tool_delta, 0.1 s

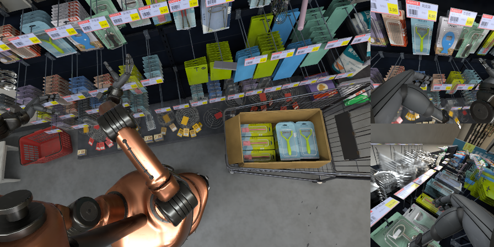R -385 736 510, -23 -46 86, 97 -1 26, 81, tips 13 -11 103, 17 89 104, 4 90 105, -11 90 102. L -624 736 325, 77 61 18, 40 -25 -88, 81, tips 13 10 103, 18 -89 104, 3 -89 105, -11 -90 102. Camera 2054, -13 95 29, 99 13 0

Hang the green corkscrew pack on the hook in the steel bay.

done
